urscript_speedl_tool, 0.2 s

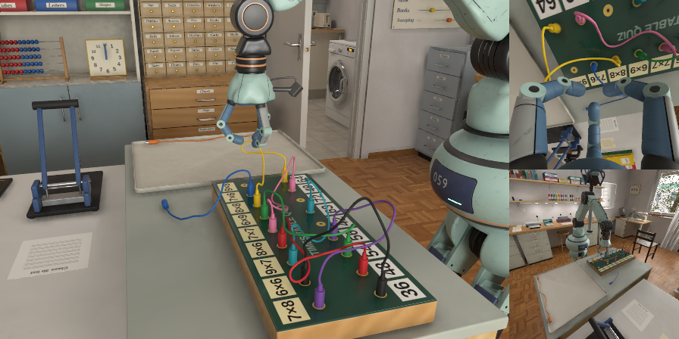R -9 278 851, -1 100 1, -50 0 -86, 27, tips 0 -22 133, 19 11 133, -18 11 133. Base. Camera 436, 0 37 93, 100 0 0

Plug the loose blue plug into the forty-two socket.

speedl(in_tool([0.000, 0.000, 0.000, 0.00, 0.00, 0.00]), a=5)
rq_move(206)
set_thumb([0.000, 0.000, 0.000])
set_index([0.000, 0.000, 0.000])
set_middle([0.000, 0.000, 0.000])
set_base([0.005, -0.061, 0.00])
